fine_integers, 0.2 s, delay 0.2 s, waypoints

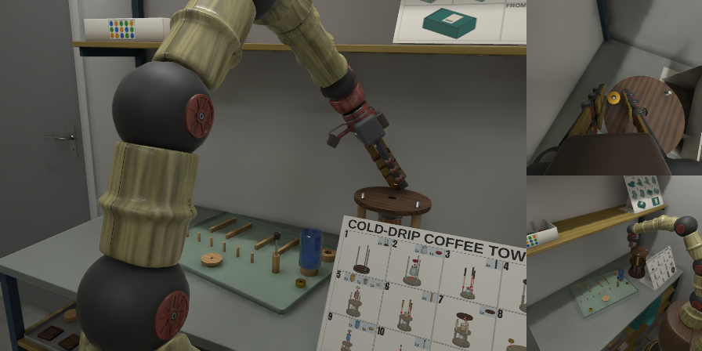R 643 -369 1116, 13 -57 -81, -98 -21 -1, 34. Base. Camera -361 -225 1397, 94 17 -28, 19 -98 2
64280,-36932,111599,20711,-16852,6801,3396,0,0,0

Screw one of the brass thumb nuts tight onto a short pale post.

64220,-36902,111678,24772,-12126,8076,3879,-19,6,-2
